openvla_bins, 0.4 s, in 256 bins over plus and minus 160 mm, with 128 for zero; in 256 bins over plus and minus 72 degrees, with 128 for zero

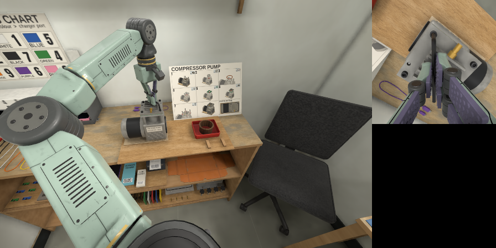R -140 -105 606, -1 75 67, -70 47 -53, 4. Base. Head -11 42. Camera 553, 0 -74 -67

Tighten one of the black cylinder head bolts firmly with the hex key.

134 124 132 128 146 144 0 128 128 128 128 128
